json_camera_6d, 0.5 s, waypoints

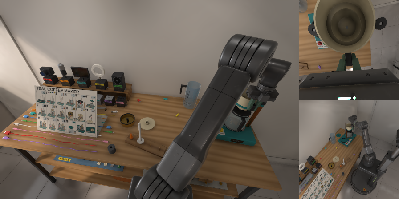R 530 44 741, -1 77 64, 97 16 -19, 16. Base. Camera 780, 0 -77 -64
{"arm": {"position": [0.530, 0.044, 0.741], "rotation": [0.247, -0.623, 0.742, 0.969, 0.164, -0.185], "gripper": 0.016}, "base": [0.000, 0.000, 0.000]}

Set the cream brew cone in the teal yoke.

{"arm": {"position": [0.530, 0.045, 0.741], "rotation": [0.248, -0.623, 0.742, 0.969, 0.165, -0.185], "gripper": 0.026}, "base": [0.000, 0.000, 0.001]}
